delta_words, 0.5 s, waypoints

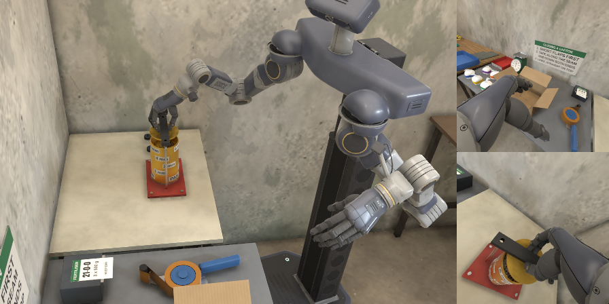R -168 899 1357, -2 100 -2, -99 -2 -16, 22, tips 15 28 124, 24 65 125, 7 66 125, -10 42 56, -22 42 51. L 276 752 778, -65 71 27, 49 11 87, 96, tips 15 12 123, 21 -106 124, 4 -106 125, -13 -107 122, -28 -104 102. Base. Camera 1132, 4 59 81, 100 -7 0

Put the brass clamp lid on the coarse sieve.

R right 1 down 8 away 1 tipaway 0 close 14t502523492i498488496m499488496r500500500l501500500 L away 1 tipaway 0t500500500 B500500500
